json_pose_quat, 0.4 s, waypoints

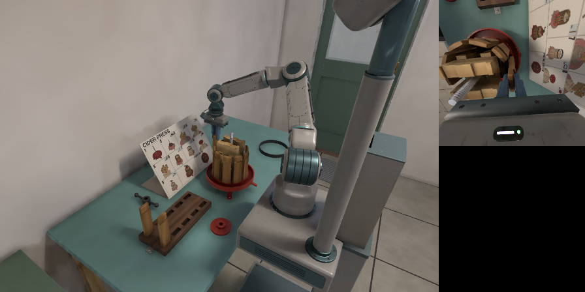R 526 -216 248, 0 0 -100, 100 -3 0, 11. Base. Camera -82 738 894, 45 -72 -53, -85 -53 1
{"arm": {"position": [0.526, -0.216, 0.248], "rotation": [0.001, -0.716, -0.698, 0.001], "gripper": 0.011}, "base": [0.000, 0.000, 0.000]}

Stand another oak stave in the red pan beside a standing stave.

{"arm": {"position": [0.522, -0.217, 0.231], "rotation": [0.001, -0.711, -0.703, 0.000], "gripper": 0.000}}
